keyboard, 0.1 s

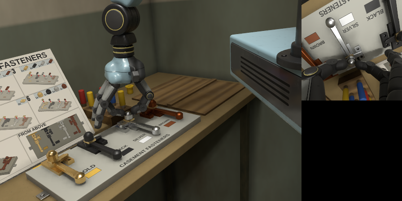R -107 339 804, -7 100 -2, -94 -8 -33, 19, tips 0 -23 159, 30 96 175, 0 19 161, -30 95 176. Base. Camera 401, -4 35 93, 99 11 0

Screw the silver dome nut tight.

> q11 z2
